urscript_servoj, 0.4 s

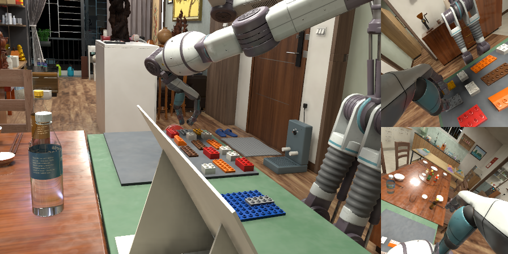R joints 74 47 -47 119 54 -101 53, 639 -187 513, 0 0 -100, 100 0 0, 119, tips 21 -14 152, 30 130 154, 6 130 155. L joints 67 -18 -86 38 93 -92 -118, 522 -312 59, 2 0 -100, 99 11 2, 12, tips 21 -42 153, 33 -74 154, 9 -74 154. Torso joints 566. Camera 779 1088 398, -19 -95 -25, -98 18 5
servoj([1.2959, 0.8141, -0.8120, 2.0772, 0.9438, -1.7637, 0.9288]) # right
rq_move(0) # right
set_thumb([0.021, -0.014, 0.152]) # right
set_index([0.030, 0.130, 0.154]) # right
set_middle([0.006, 0.130, 0.155]) # right
servoj([1.1705, -0.3203, -1.4968, 0.6619, 1.6304, -1.6141, -2.0664]) # left
rq_move(229) # left
set_thumb([0.021, -0.042, 0.153]) # left
set_index([0.033, -0.074, 0.154]) # left
set_middle([0.009, -0.074, 0.154]) # left
set_torso([0.566])

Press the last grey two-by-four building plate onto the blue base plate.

servoj([1.1603, -0.3401, -1.4985, 0.6114, 1.6220, -1.6069, -2.0961]) # left
set_index([0.033, -0.075, 0.154]) # left
set_middle([0.010, -0.074, 0.154]) # left
